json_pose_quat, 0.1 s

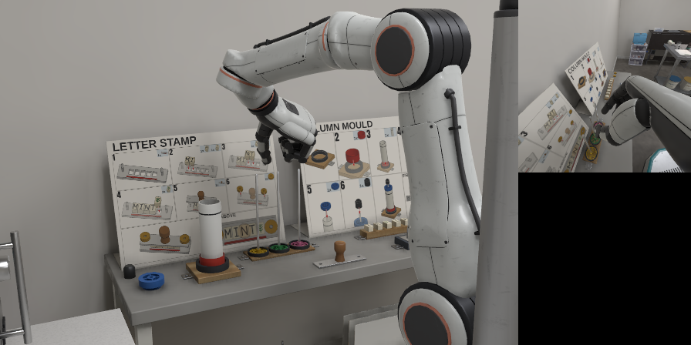R 628 -271 254, 52 -24 -82, -44 -90 -1, 15, tips 21 41 177, 22 93 178, 9 61 105, -14 57 94, -31 56 85. Camera -251 672 515, 69 -69 -23, -71 -70 -2
{"arm": {"position": [0.628, -0.271, 0.254], "rotation": [0.063, 0.929, -0.218, 0.292], "gripper": 0.015, "thumb": [0.021, 0.041, 0.177], "index": [0.022, 0.093, 0.178], "middle": [0.009, 0.061, 0.105], "ring": [-0.014, 0.057, 0.094], "little": [-0.031, 0.056, 0.085]}}

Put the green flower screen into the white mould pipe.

{"arm": {"position": [0.629, -0.290, 0.252], "rotation": [0.072, 0.927, -0.224, 0.291], "gripper": 0.007, "thumb": [0.022, 0.047, 0.175], "index": [0.023, 0.085, 0.176], "middle": [0.009, 0.061, 0.104], "ring": [-0.014, 0.057, 0.093], "little": [-0.030, 0.056, 0.084]}}
